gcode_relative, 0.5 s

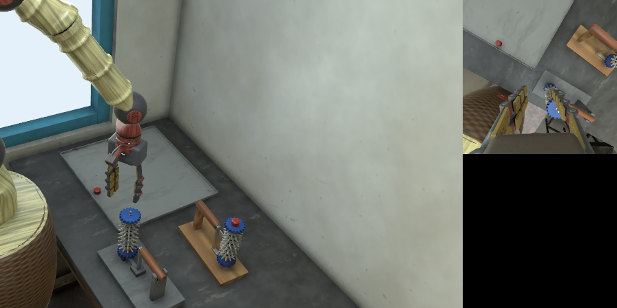R 374 -92 223, -1 -1 -100, 59 -81 1, 58. Base. Camera -174 -1085 1295, 53 58 -62, 81 -56 17

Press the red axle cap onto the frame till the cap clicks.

G91 G1 X16.0 Y95.4 Z-61.1 A0.0 B-0.1 C-10.2 S32.2
